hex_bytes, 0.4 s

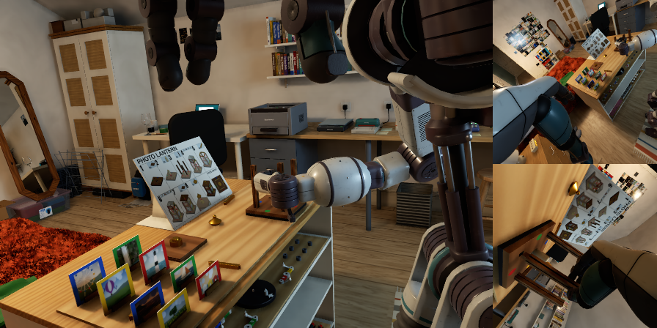R 83 393 1293, 47 0 88, -88 5 47, 13, tips 22 39 153, 33 73 154, 9 72 154. L -5 -4 255, 0 100 0, 59 0 -81, 119, tips 22 14 152, 30 -130 154, 6 -130 154. Base. Camera 568, -2 25 97, 100 8 0

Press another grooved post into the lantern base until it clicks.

8117F880A7FE8177EFFFF800800800800800800800800800800800800800800800000800800800800800800800800800800800800
